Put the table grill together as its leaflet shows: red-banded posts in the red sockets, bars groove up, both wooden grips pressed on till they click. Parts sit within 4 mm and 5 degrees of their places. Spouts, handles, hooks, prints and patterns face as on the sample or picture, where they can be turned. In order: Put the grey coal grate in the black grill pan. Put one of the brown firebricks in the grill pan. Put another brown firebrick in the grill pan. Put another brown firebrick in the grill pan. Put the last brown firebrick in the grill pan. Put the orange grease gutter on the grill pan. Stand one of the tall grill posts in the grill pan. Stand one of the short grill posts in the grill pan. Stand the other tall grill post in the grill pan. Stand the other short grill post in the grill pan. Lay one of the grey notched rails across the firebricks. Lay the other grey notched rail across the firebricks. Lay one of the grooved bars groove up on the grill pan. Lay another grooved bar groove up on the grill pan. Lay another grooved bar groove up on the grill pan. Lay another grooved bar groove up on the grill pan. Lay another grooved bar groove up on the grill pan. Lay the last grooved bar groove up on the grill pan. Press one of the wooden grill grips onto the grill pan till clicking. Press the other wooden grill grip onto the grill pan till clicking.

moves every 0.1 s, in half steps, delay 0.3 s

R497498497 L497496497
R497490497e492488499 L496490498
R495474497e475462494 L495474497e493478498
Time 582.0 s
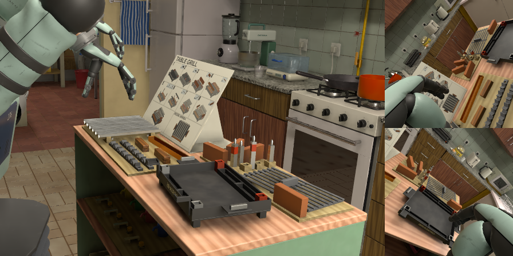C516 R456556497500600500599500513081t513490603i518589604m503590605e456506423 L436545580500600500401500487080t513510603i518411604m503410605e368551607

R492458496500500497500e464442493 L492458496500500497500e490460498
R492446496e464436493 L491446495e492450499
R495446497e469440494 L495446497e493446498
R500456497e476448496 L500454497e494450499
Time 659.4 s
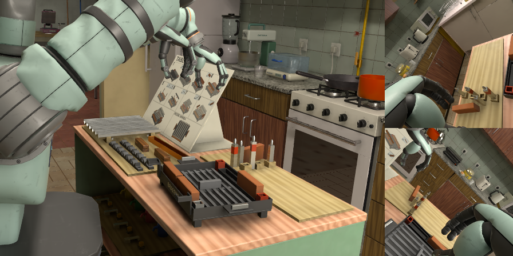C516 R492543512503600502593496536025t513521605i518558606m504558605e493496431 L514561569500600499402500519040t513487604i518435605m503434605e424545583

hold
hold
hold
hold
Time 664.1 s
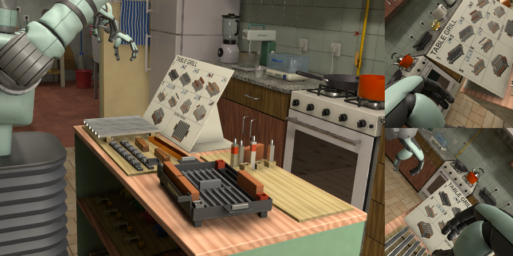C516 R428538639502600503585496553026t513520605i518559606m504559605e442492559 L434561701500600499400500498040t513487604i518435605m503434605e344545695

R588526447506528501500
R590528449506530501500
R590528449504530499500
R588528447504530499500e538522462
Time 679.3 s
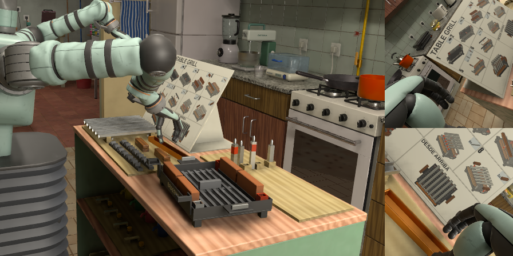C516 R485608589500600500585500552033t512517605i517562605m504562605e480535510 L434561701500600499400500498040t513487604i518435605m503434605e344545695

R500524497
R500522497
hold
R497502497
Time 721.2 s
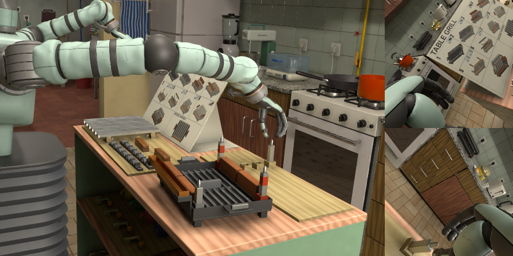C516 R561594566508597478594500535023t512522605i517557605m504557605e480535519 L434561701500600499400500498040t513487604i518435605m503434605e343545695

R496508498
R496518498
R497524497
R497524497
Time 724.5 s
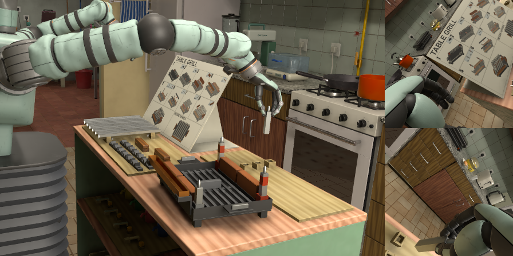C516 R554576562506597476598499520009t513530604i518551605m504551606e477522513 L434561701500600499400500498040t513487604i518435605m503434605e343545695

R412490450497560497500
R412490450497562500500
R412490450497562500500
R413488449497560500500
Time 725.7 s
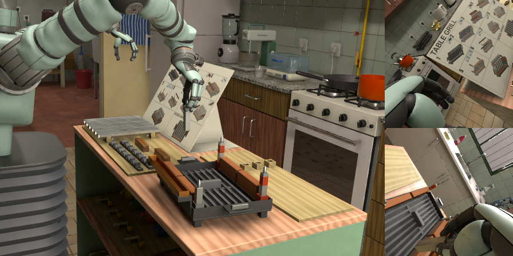C516 R497569532483597483544492410009t513530604i518551605m504551606e465501497 L434561701500600499400500498040t513487604i518435605m503434605e344545695

R489568493
R495554497500502500500
R497534497
R499516498
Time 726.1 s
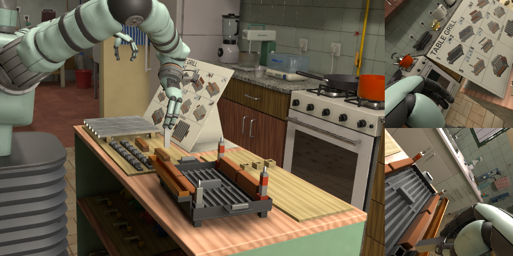C516 R487581526480597486522491403009t513530605i518551605m504551606e468508493 L434561700500600499400500498040t513487604i518435605m503434605e344545695

hold
hold
Rt500512496
hold
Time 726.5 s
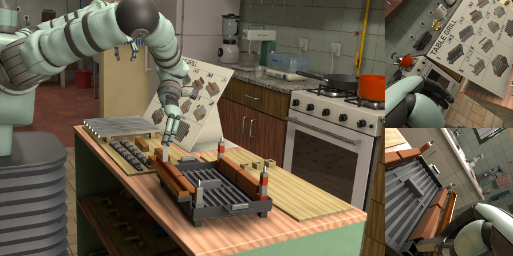C516 R487590526479597486521491403009t513530605i517551605m504551605e471513494 L434561701500600499400500498040t513487604i518435605m503434605e344545695

R499498498504492502500
R499496498507484502500
R499496498508478501500
R499496498510472502500
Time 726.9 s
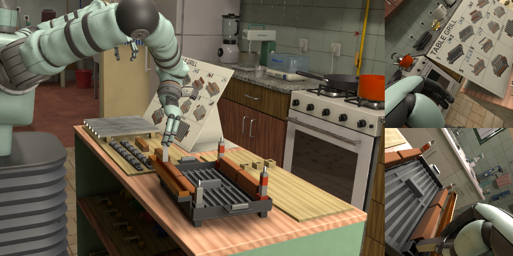C516 R487590526479597487522491403009t513530605i517551605m504551605e471513494 L434561701500600499400500498040t513487604i518435605m503434605e344545695

R499496498510476502500
R499496498507482502500
hold
hold
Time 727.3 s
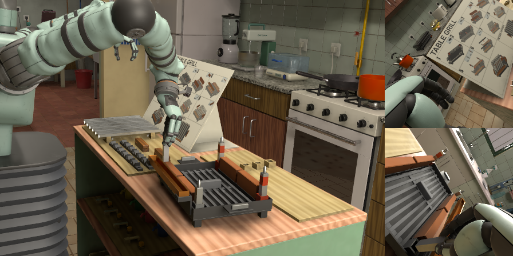C516 R487590526480597489539498408009t513530605i517551605m504551605e469512491 L434561701500600499400500498040t513487604i518435605m503434605e344545695

R499498498
R499502498
R500506497502502499500
R500508497
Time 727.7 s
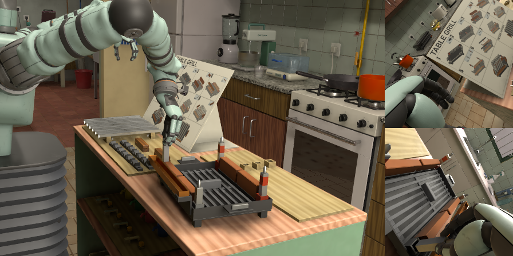C516 R487590527479597490544500410009t513530605i517551605m504551605e468512489 L434561701500600499400500498040t513487604i518435605m503434605e344545695

R499508498t499511496i500492497
R499508498
R499508498
R499508498
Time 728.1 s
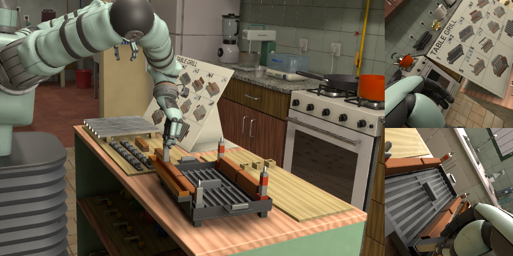C516 R487592527480598491544501410009t513530605i517551605m504551605e469513489 L434561701500600499400500498040t513487604i518435605m503434605e344545695

R499506498
R499506498
R499508498
R499508498
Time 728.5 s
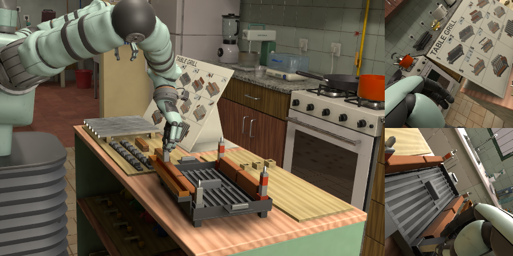C516 R487594527480598491544501410009t512529605i517550605m504551605e469514489 L434561701500600499400500498040t513487604i518435605m503434605e344545695

R499508498
R499508498
R499508498
R499508498
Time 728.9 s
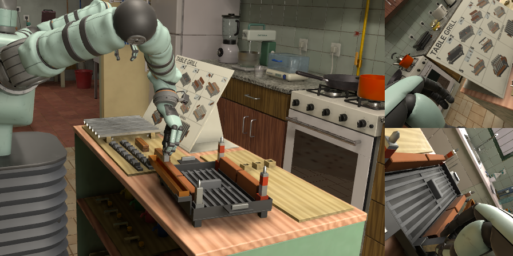C516 R487597527480598491544501410009t512529605i517550605m504551605e470516490 L434561701500600499400500498040t513487604i518435605m503434605e344545695

R499508498
hold
hold
R499498498
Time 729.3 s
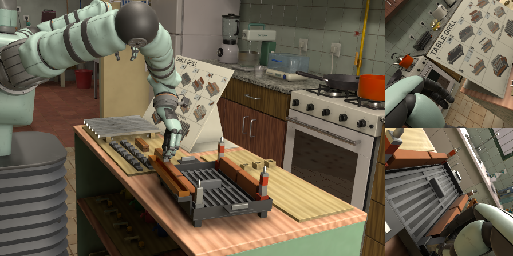C516 R487599527480597491544501410009t512529605i517551605m504551605e471517490 L434561701500600499400500498040t513487604i518435605m503434605e344545695

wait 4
Rt501512496i500494498
Rt501506498i500497499m500498499
Rt499500500i500499500m500499500
Rt500499500i500501500m500501500
Rt500498500i500502500m500502500
Rt500498500i500502500m500503500
Rt500497500i500503500m500503500
Rt500497500i500503500m500503500
Rt500496500i500502500
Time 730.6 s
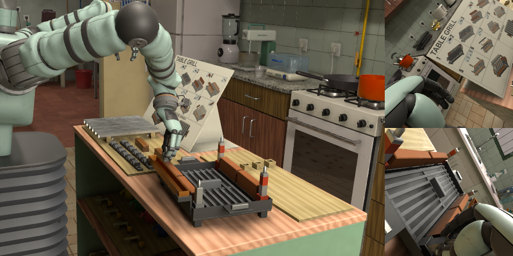C516 R487599527480598491544501410013t512527605i517553605m504552606e471517490 L434561701500600499400500498040t513487604i518435605m503434605e344545695

Rt501498500i501500500m500501500
hold
R499488498
R499474498
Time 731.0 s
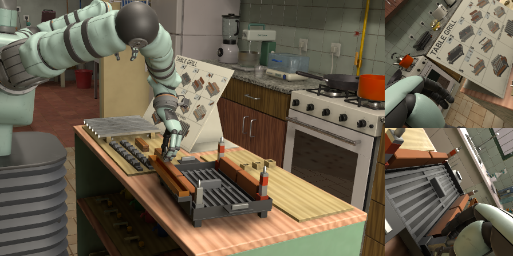C516 R487599527480598491544501410019t512524605i517555605m503556606e471517491 L434561701500600499400500498040t513487604i518435605m503434605e344545695

R494456502499508498500
R489442509499522498500
R484450515499536498500t500495500i500505501m500504500
R481478521497548497500t500490500i500511501m500510500
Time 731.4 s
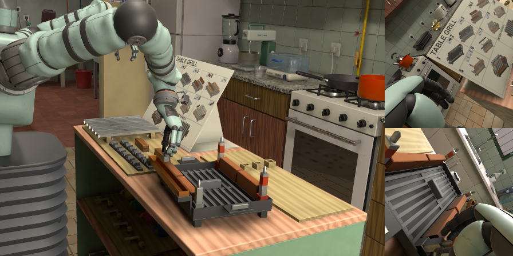C516 R487596527480598491543500410019t512524605i518555605m503556606e470516490 L434561701500600499400500498040t513487604i518435605m503434605e344545695

R479498525497556497500t500485500i499516500m500514500
R480506526499558496500t500483500i499517500m500515500
R479506525499558496500m500512499
R476506524499556496500
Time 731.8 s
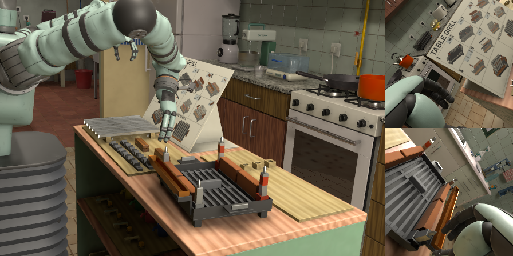C516 R484588531480598496514499401031t512518605i518561606m503561606e470513492 L434561701500600499400500498040t513487604i518435605m503434605e344545695

R475506523499556496500
R476506524499558496500m500501500
R477506526499558496500
R479508525499558496500
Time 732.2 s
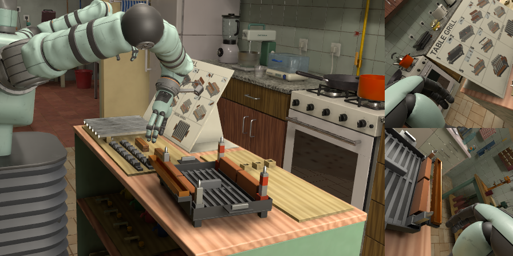C516 R479590538484599503470498404059t512504605i517575606m503575605e473518495 L434561701500600499400500498040t513487604i518435605m503434605e344545695

R476506524500558497500
R476506524500556497500
R476506524499556496500
R477506526497558497500
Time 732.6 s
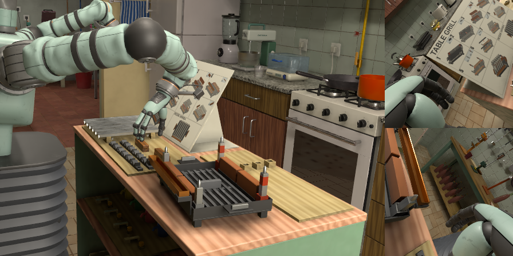C516 R475592544490599507432498427060t512503605i517576606m503576605e475525494 L434561701500600499400500498040t513487604i518435605m503434605e344545695

R477506526497558500500
R477508526497558500500
R477508526497558500500
R477506526497558503500
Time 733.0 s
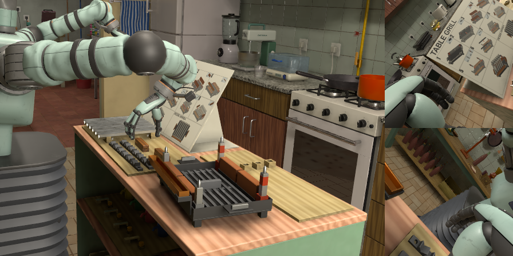C516 R470594550496600509408499462060t512503605i517576606m503576605e475532490 L434561701500600499400500498040t513487604i518435605m503434605e344545695

R477506526497558503500
R477506526498558501500
R477506526497558500500e492506481
R477506526497558500500e492500483
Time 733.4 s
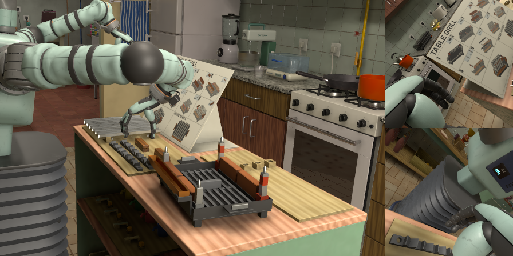C516 R466596556498600507400498505060t512503605i517576606m503576605e474536486 L434561701500600499400500498040t513487604i518435605m503434605e344545695

R477508526498558501500
R477508526497556503500
R476508527496556501500
R477506529497558500500
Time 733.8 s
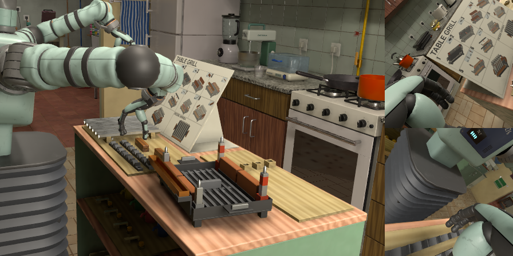C516 R461597562501600504412499548060t512503605i517576606m503576605e473538482 L434561701500600499400500498040t513487604i518435605m503434605e344545695

R479516525497554500500
R481532521497548500500
R484536515500536500500
R492532506501518502500
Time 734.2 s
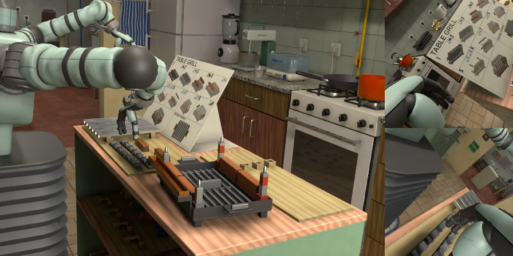C516 R456600569501600501440500580060t512503605i517576606m503576605e472538481 L434561701500600499400500498040t513487604i518435605m503434605e344545695

R497524500
hold
hold
hold
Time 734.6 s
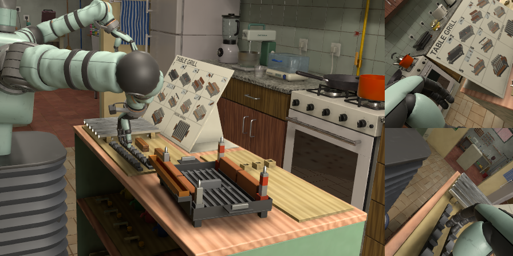C516 R454608572500600500459500591060t512503605i517576606m503576605e473541482 L434561701500600499400500498040t513487604i518435605m503434605e344545695

R497510500
R497522500502500499500
R499524498
R500520497e503508507
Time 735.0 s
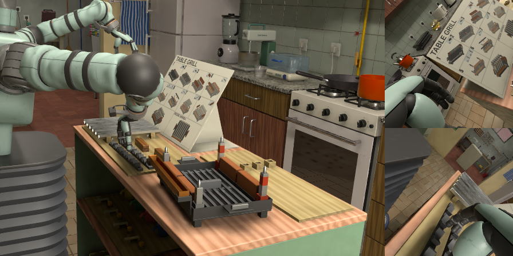C516 R454609572500600500459500591060t512503605i517576606m503576605e473542482 L434561701500600499400500498040t513487604i518435605m503434605e344545695

R499510498
Rt501503500m500498500
Rt501510500i500495500m500496500
Rt501518500i500490500m500494500
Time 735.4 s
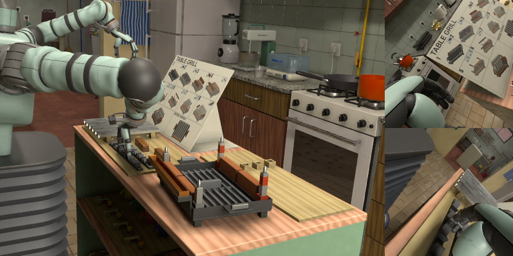C516 R454614572500600500459500591061t512502605i517576606m503576605e474545483 L434561700500600499400500498040t513487604i518435605m503434605e344545695

Rt501520499i500487500m500494500
Rt501521498i500486499m500493499
Ri500485499
Ri500483499m500496499
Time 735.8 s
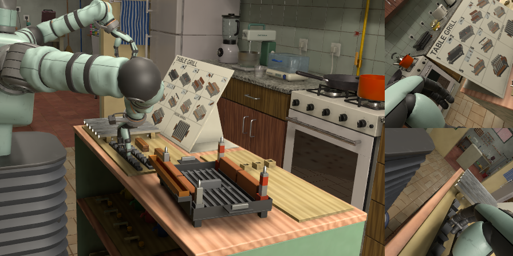C516 R454614572501600500459500591055t512505605i517576606m503571605e474545483 L434561701500600499400500498040t513487604i518435605m503434605e344545695

R499492498i500482499m500497500
R497476497t502519497
R499454496
R499436493
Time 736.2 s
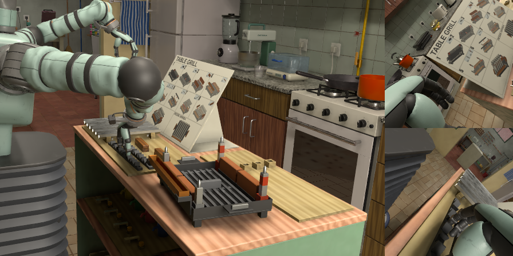C516 R454613572501600500459501591051t512508605i518576605m503565604e474545484 L434561701500600499400500498040t513487604i518435605m503434605e344545695

R504428486
R511432476500502500500t502517498i498484499
R525442457t503516498m500501500
R540450435500504500500t503514499i498485499
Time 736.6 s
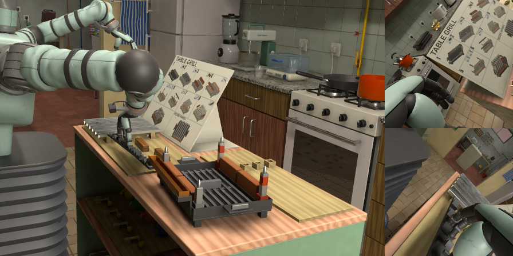C516 R454604571501600500459500591050t512508605i519576605m503564604e473540481 L434561701500600499400500498040t513487604i518435605m503434605e344545695

R549462417500504500500i499486500
R551472407500504500500t501513499m500501500
R555476405500504500500i500485500
R556478404498506501500t501515499
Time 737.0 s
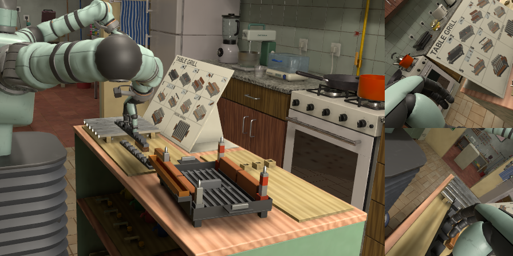C516 R461592560501600500461500592050t513507605i517576605m503564604e465533471 L434561701500600499400500498040t513487604i518435605m503434605e344545695

R556480404
R557478405499504498500t501517498i499483499m500499500
R557478405499506498500t501520498i499481499m500497500
R556478404497506500500
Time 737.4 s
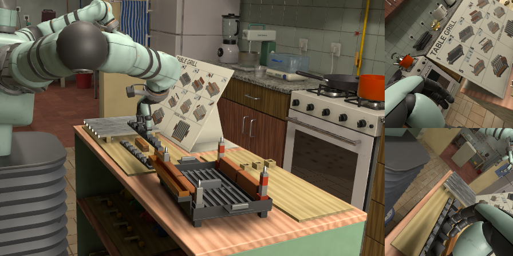C516 R473588539500600501464499593051t513507605i518576605m503565604e451527458 L434561700500600499400500498040t513487604i518435605m503434605e344545695

R556478404497504500500
R556480404497504500500t502519498i500483499
R551490410498506501500t502517498
R544506424t502516498i499484499m500501500
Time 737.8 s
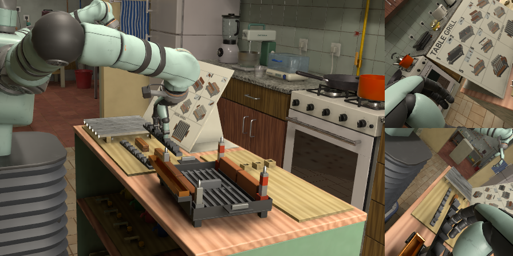C516 R486583519501600501467500595049t513507605i518576605m503563604e441523453 L434561700500600499400500498040t513487604i518435605m503434605e344545695

R530520445i499485499
R514528473497502500500t502515498
R502522490t502515499m500501500
R497510497t502514499i499486500
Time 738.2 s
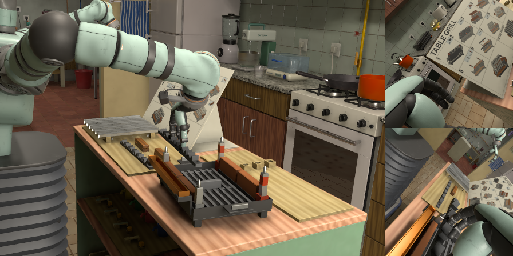C516 R496583501500600501470499595050t513507605i518576605m503562604e440523453 L434561700500600499400500498040t513487604i518435605m503434605e344545695

Rm500501500
Rt501514499i499487500
Ri500485500
Rt501516499i500484500
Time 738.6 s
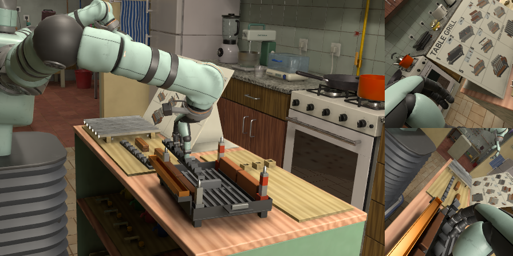C516 R498588499500600500471500596050t513507604i518576605m503564604e442524453 L434561700500600499400500498040t513487604i518435605m503434605e344545695

R498494501i500484499m500499500
Rt501517498i499483499
R497494503t502519498
hold
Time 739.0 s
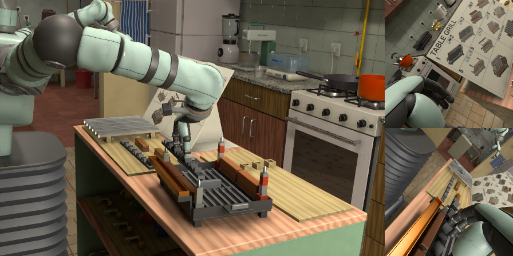C516 R498588499500600500471500596051t513507604i518576605m503564604e442524453 L434561700500600499400500498040t513487604i518435605m503434605e344545695

Ri499484499
Rt502518498
hold
R499500498502500499500
R497504497t502517498i499485499
R496506498
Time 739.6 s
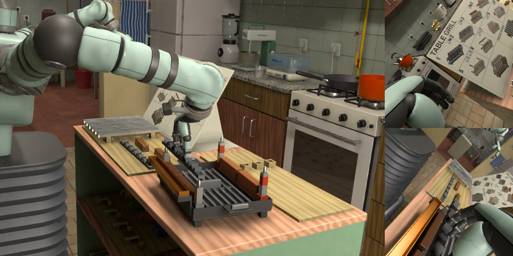C516 R498588499500600500471500596050t513507605i518576605m503563604e442524453 L434561700500600499400500498040t513487604i518435605m503434605e344545695

R497504500t502516499
R497500500t501515499i500485500m500501500
Rt501514499i500486500
hold
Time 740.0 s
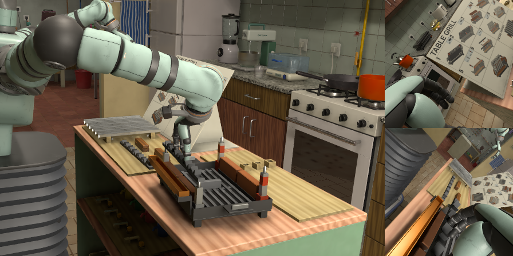C516 R498589499501600500471500596050t513507604i517576605m503563604e442524453 L434561700500600499400500498040t513487604i518435605m503434605e344545695

Rt501515499i499484499
R497496500t501517498i499483499m500499500
R498500501
R498502501
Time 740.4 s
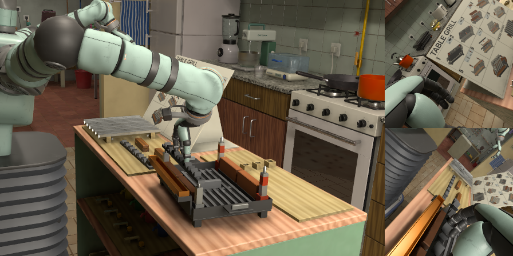C516 R498590499501600500471500596051t513507605i518576605m503564604e442524453 L434561700500600499400500498040t513487604i518435605m503434605e344545695

R497504500i500485499
R497504500
R497504500t502515499m500501500
R497504500
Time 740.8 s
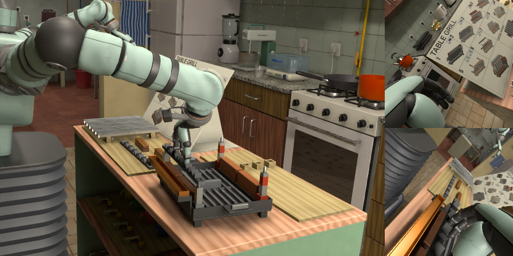C516 R498591499501600500471500596050t513507604i518576605m503563604e443525453 L434561700500600499400500498040t513487604i518435605m503434605e344545695

Rt501513499i499486500
hold
hold
Ri499485500
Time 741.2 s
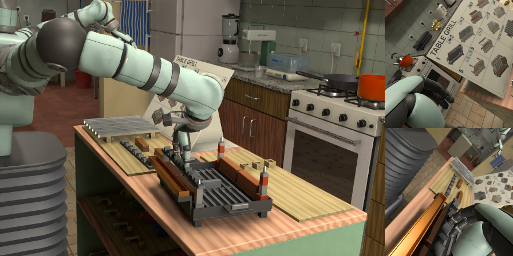C516 R498593499501600501471500596050t513507604i518576605m503564604e443525453 L434561700500600499400500498040t513487604i518435605m503434605e344545695

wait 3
R497494500
R497496500t501507500i500493500
R497498503t500501500i501500500
R495488504t500499500i500501500m500501500
R497474503t500499500i500502500m500502500
R493456508502498499500t500498500i499502500m500503500
R486440521t500497500i500504500m500506500
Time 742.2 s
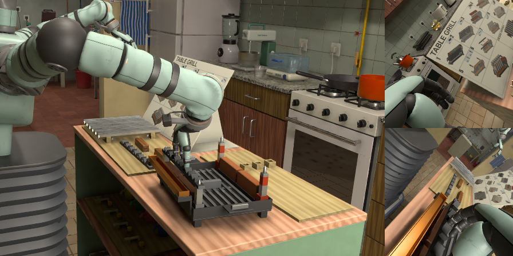C516 R498593499501600500471500596052t513506604i518576605m503564604e443525453 L434561700500600499400500498040t513487604i518435605m503434605e344545695

R477448544500498500500t500498500i500501500m500510501
R465474569i500499500
R456498586501496502500i500496500
R453512592501496502500
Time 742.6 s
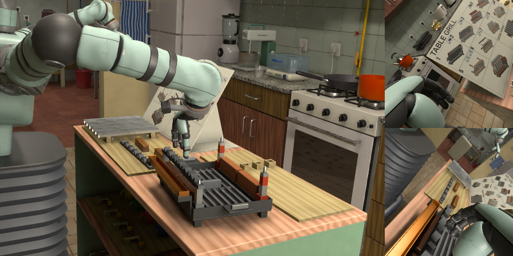C516 R497585502501600501470499595057t513504604i518579605m503567604e441523453 L434561700500600499400500498040t513487604i518435605m503434605e344545695

R453518592500496500500
R455520590500496500500
R453520592501496502500
R453520592503496500500
